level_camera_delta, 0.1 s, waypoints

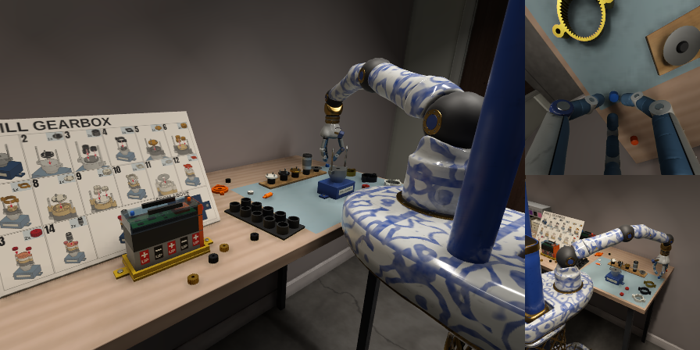R 294 289 1171, 0 100 0, -95 0 32, 28, tips 0 -22 146, 19 11 147, -19 11 146. Base. Camera 332, 1 30 95, 100 -2 0

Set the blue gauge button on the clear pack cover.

R495515500500500500501t500500500i500500500m500500500 B500500500
